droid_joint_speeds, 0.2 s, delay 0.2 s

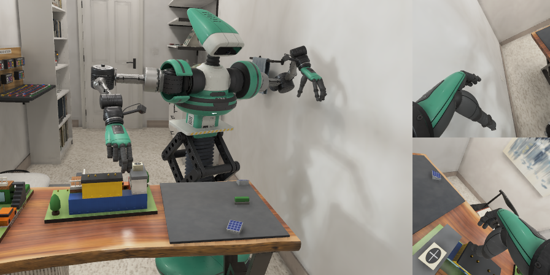R joints 88 111 -89 102 92 -45 -1, 388 -585 940, 0 0 -100, 99 -15 0, 48, tips 15 15 125, 24 78 125, 6 79 125, -10 40 66, -21 39 59. L joints -37 80 80 136 89 -90 36, 360 328 1126, 0 -1 -100, -100 1 0, 96, tips 15 12 123, 21 -106 124, 4 -106 125, -13 -107 122, -28 -104 102. Torso joints 251. Base. Camera 1434 -1003 1336, -79 56 -25, 57 82 5

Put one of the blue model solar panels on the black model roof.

[-0.08, -0.60, 0.00, -0.26, 0.09, 0.06, -0.19, 0.49, 0.000, 0.000, 0.000, 0.000, 0.000, 0.000, 0.000, 0.000, 0.000, 0.000, 0.000, 0.000, 0.000, 0.000, 0.000, 0.00, 0.00, 0.00, 0.00, 0.00, 0.00, 0.00, 0.00, 0.000, 0.000, 0.000, 0.000, 0.000, 0.000, 0.000, 0.000, 0.000, 0.000, 0.000, 0.000, 0.000, 0.000, 0.000, 0.000, 0.000, 0.000, 0.00]
